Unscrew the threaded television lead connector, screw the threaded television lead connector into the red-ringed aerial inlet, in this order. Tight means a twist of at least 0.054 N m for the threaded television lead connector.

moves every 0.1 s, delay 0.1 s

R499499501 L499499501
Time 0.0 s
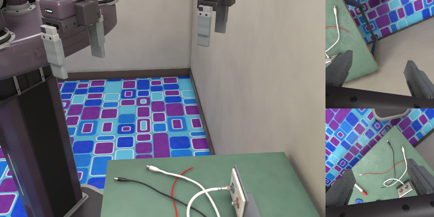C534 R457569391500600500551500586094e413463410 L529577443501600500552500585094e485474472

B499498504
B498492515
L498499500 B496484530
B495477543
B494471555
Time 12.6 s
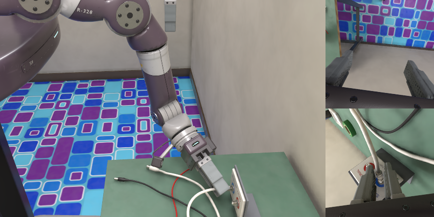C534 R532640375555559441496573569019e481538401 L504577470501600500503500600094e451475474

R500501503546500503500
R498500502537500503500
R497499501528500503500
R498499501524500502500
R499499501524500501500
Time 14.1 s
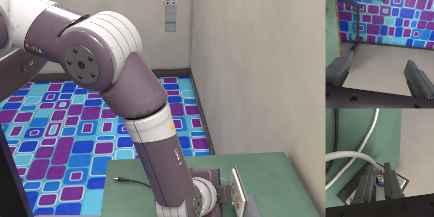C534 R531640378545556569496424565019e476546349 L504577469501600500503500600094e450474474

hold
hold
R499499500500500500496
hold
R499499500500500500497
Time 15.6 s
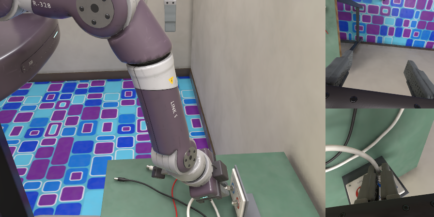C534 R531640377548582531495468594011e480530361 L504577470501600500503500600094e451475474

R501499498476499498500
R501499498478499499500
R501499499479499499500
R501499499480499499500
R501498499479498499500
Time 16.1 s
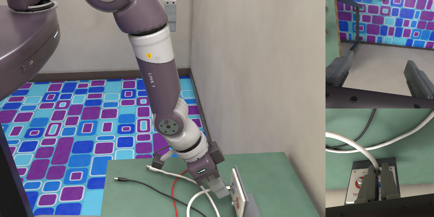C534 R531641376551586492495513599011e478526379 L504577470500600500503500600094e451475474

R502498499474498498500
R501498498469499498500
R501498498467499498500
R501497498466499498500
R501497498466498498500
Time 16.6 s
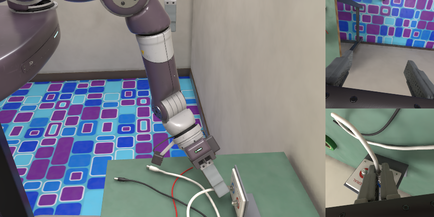C534 R531640375553568449496563578011e480534397 L504577470501600500503500600094e450474474

R500497498468498498500
R499497499473499498500
R499497499480499499500
R499498500489499500500
hold
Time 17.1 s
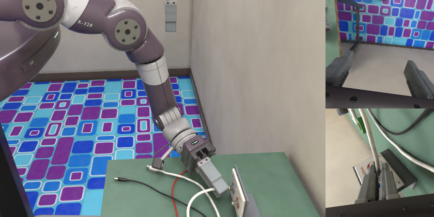C534 R532639374554534423498592538011e476555409 L504577470501600500503500600094e451475474

R499499500
hold
R499499500502499500508
R500500500510499500500
R500501501521500501500
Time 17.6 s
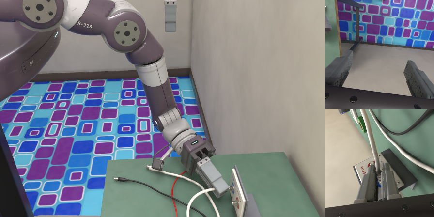C534 R532639374555535424497592540019e476556409 L504577470501600500503500600094e450474474

R501502501533500501500
R500502502542500502500
R500501502546500503500
R499500503545500503500
R498500502536500503500
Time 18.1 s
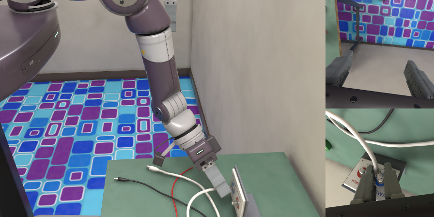C534 R532640376554576464494546589019e480533396 L504577470500600500503500600094e451475474

R498500501527500502500
R499499502523499501500
R499499501522499501500
R499499500523500502500
R500499501525500502500
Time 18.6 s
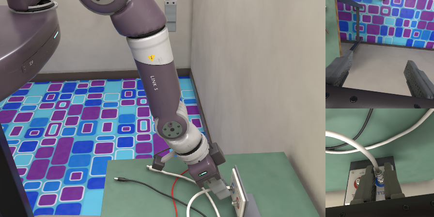C534 R531640377550586504494500600019e477527377 L504577470501600500503500600094e451475474

R499499503527499501500
R498499504529499501500
R498498504536499502500
R497497504542499502500
R495498503538499502500
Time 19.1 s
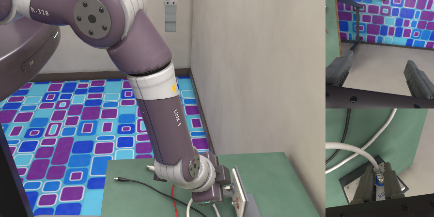C534 R532640378547573549495446584019e479533359 L504577470501600500503500600094e450474474

R496498502528500501496
R498497501515500500500
R499498501505500500496
hold
R498499501501500499497
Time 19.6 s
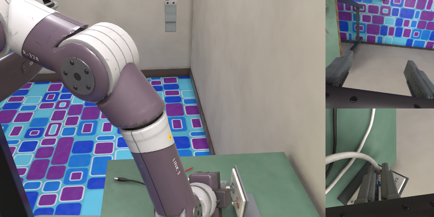C534 R531639378545554571497422562011e476547349 L504577469501600500503500600094e450474474

hold
R498499501498499500500
R499500501491499500500
R499500500483500499500
R500501500475500498500
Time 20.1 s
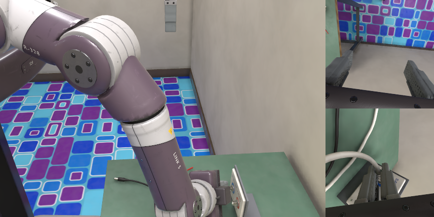C534 R531640378546559566496427568011e476545349 L504577469501600500503500600094e450474474

R501501499469500498500
R501501498466500498500
R501501498467499498500
R501500498471499499500
R501500498475499499500
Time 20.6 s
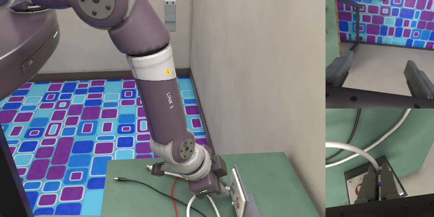C534 R531640377549584522494477597011e479528365 L504577470501600500503500600094e451475474

R501499498478499499500
R501499499480499499500
R501499499481499499500
R501499499481499499500
R502499499477499498500
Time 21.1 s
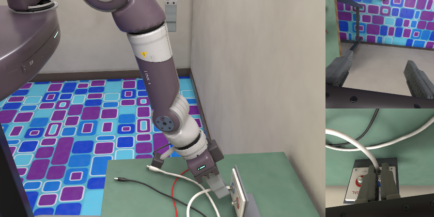C534 R531640376551585483495522597011e477527384 L504577470500600500503500600094e451475474

R502499498471498498500
R501498497467498498500
R501498497466499498500
R501498497466499498500
R500497498467499498500
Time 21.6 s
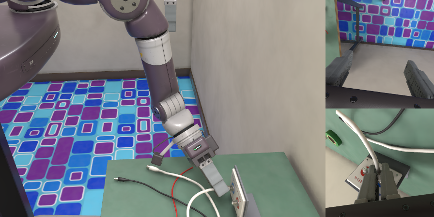C534 R531640375553562443496570572011e479537400 L504577470501600500503500600094e451475474

R500497498471499499500
R499498499477499499500
R499498499487499499500
hold
hold
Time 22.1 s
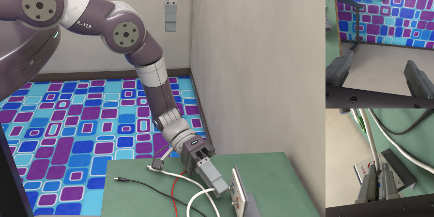C534 R532639374555533423498593537011e476557409 L504577470501600500503500600094e451474474

R499499500500500500500
R499500500504500500508
R500500500513499501500
R501501500524499501500
R501502501536500501500
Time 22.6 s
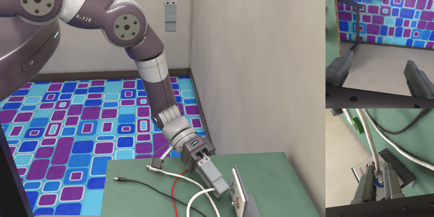C534 R532639375555543429496587549019e477553408 L504577470500600500503500600094e451474474

R500502502544500502500
R500501503547500503500
R499500503543500503500
R498499502533500503500
R498499501525500503500
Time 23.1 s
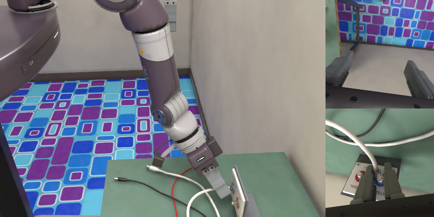C534 R532640376553582478494529595019e479529389 L504577469500600500503500600094e451475474

R499499501521500502500
R500499501520500501500
R500499501522500501500
R499499502525499501500
R499499503527499501500
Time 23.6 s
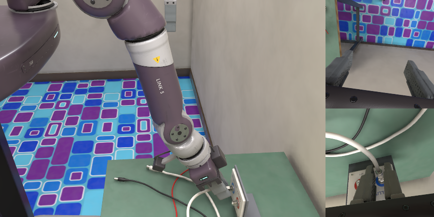C534 R531640377550586512494490599019e476527374 L504577470501600500503500600094e451475474

R499499504530499501500
R498498504537500501500
R497497504542500502500
R496497502537499502500
R496497501527499501496
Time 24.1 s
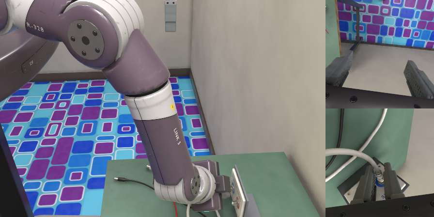C534 R531640378546562564496430571019e477542351 L504577469501600500503500600094e450474474

R498498502514499500500
R499498502505499500496
hold
R499499501500500499497
hold
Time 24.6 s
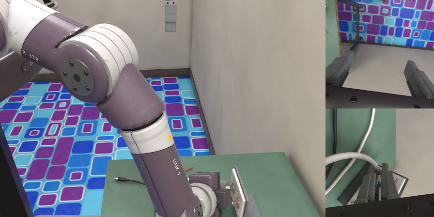C534 R531640378545554572496421561011e475548349 L504577469501600500503500600094e450474474

R499499501498500500500
R499499500491500499500
R500500500482500498500
R500501499474500498500
R501501499468500498500
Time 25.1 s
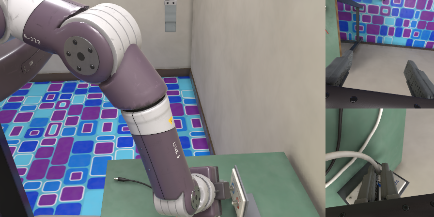C534 R531640378547565560495435575011e477542351 L504577469501600500503500600094e451474474

R501500498466500498500
R501500498468499498500
R501500498472499499500
R501499498476499499500
R501499498479499499500
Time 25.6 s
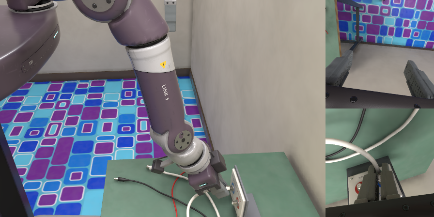C534 R531640377550586510494492600011e477527373 L504577470501600500503500600094e451475474

R501499499481499499500
R501499500482499499500
R501499499482499499500
R502499499479498498500
R502498498472498498500
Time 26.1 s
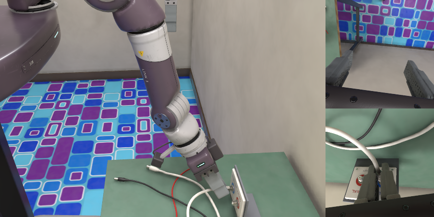C534 R531640376551584481495525597011e476528383 L504577470500600500503500600094e451475474

R501498498468499498500
R501498498466499498500
R501497498466499498500
R501497498467499498500
R499497498470499498500
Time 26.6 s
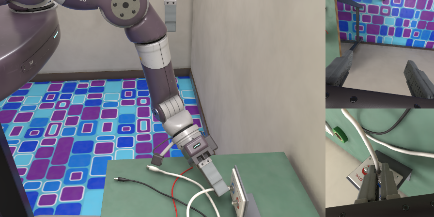C534 R531640375554556436496577564011e478541403 L504577470501600500503500600094e451475474

R497497499476499499500
R496498499485499500500
R496499500493499500500
R496499500
hold
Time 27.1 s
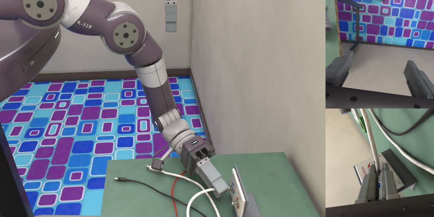C534 R531639374555532423498593537011e475557409 L504577470500600500503500600094e450474474

hold
R498500500511500500508
R500501501523500501500
R502501502533500501500
R502502501542500502500
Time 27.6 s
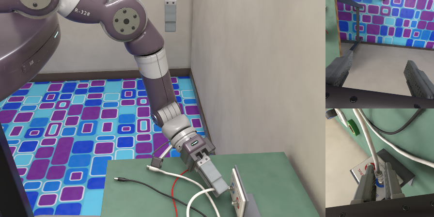C534 R531640375555549432496582557019e477550407 L504577470501600500503500600094e450474474

R501502502546500502500
R500500503545500503500
R499499502536500503500
R498499500525500502500
R499499501520500501500
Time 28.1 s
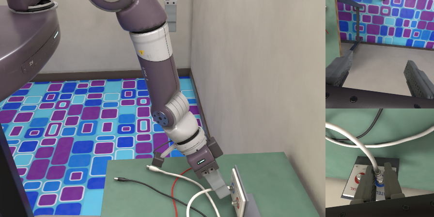C534 R531641376552584483494524597019e477528386 L504577469500600500503500600094e451475474

R500498501519500501500
R500498500519500501500e502499474 Le500501500
R500499500521500501500
R500500502525499501500
R499499503526499501500
